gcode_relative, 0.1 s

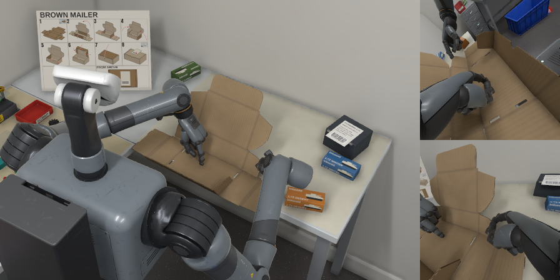R 586 -155 850, -16 67 -72, 98 5 -17, 0, tips 35 77 94, 30 111 120, 6 40 64, -13 37 59. L 599 97 827, 1 22 -97, 5 97 22, 0, tips 36 -78 95, 30 -110 121, 6 -40 65, -13 -38 60. Base. Camera -505 -554 2035, 66 34 -67, 48 -88 2

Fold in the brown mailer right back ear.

T1 G91 G1 X-8.5 Y-0.2 Z2.3 A-2.6 B-0.3 C4.2 S0.0
